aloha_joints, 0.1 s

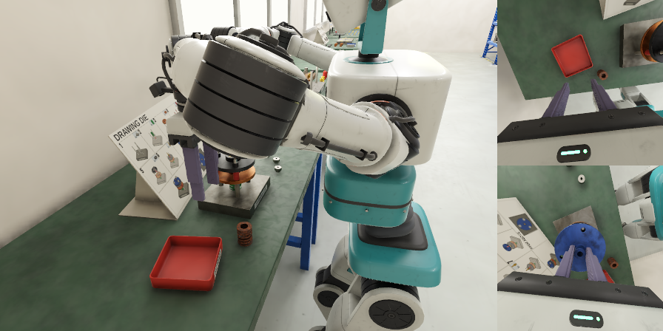R joints 109 23 -90 99 -72 95 20, 415 -55 1059, 0 0 -100, -83 55 0, 28. L joints 136 55 -118 119 118 -88 54, 366 239 1066, 0 0 -100, -6 -100 0, 54. Torso joints 367. Base. Camera 112 724 1394, 28 -84 -47, -96 -29 -5
[2.378, 0.955, -2.056, 2.083, 2.052, -1.541, 0.945, 0.42, 1.903, 0.395, -1.566, 1.723, -1.249, 1.652, 0.358, 0.22, 0.367, 0.000, 0.000, 0.000]

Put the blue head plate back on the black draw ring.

[2.379, 0.957, -2.056, 2.086, 2.052, -1.540, 0.947, 0.42, 1.895, 0.397, -1.569, 1.729, -1.258, 1.645, 0.360, 0.00, 0.367, 0.000, 0.000, 0.000]
